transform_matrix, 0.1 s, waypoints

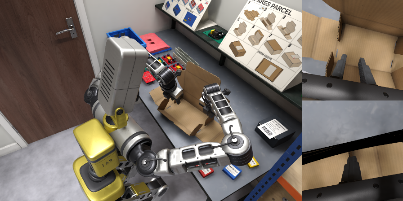R 479 -153 79, 26 2 -97, 6 -100 0, 0. L 394 22 103, 34 -1 -94, 6 -100 3, 30. Base. Camera -149 -515 876, 41 57 -71, 80 -60 -3
right matrix: 0.964 0.060 0.261 0.479 0.057 -0.998 0.020 -0.153 0.261 -0.004 -0.965 0.079; gripper: 0.000
left matrix: 0.937 0.056 0.344 0.394 0.063 -0.998 -0.008 0.022 0.343 0.029 -0.939 0.103; gripper: 0.030
base: 0.000 0.000 0.000

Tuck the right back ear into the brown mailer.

right matrix: 0.964 0.062 0.258 0.479 0.060 -0.998 0.015 -0.153 0.259 0.001 -0.966 0.076
left matrix: 0.837 0.062 0.544 0.353 0.054 -0.998 0.030 0.073 0.545 0.004 -0.838 0.120
